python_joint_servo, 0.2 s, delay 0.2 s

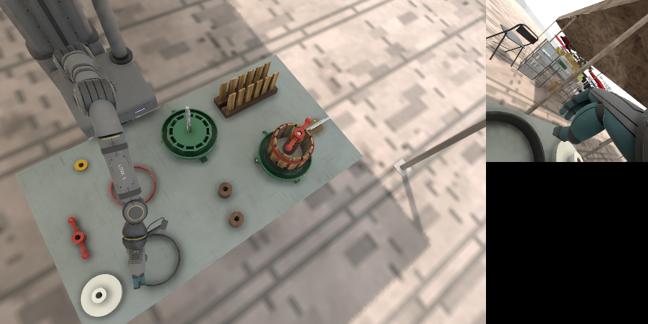R joints -2 58 -16 67 -83 16 104, 721 -143 867, 32 -24 -92, 80 -45 40, 21, tips 12 22 105, 20 56 105, 5 56 105. Torso joints 508. Base. Camera 821 8 1775, -25 32 -92, 56 82 13
arm.servo_j([-0.042, 1.013, -0.271, 1.170, -1.442, 0.271, 1.821])
arm.gripper.move(0.021)
arm.move_thumb(0.012, 0.022, 0.105)
arm.move_index(0.020, 0.056, 0.105)
arm.move_middle(0.005, 0.056, 0.105)
torso.move(0.508)
base.move(0.000, 0.000, 0.000)

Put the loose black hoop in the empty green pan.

arm.servo_j([0.031, 1.280, -0.211, 0.829, -1.371, 0.286, 1.753])
arm.move_thumb(0.012, 0.022, 0.104)
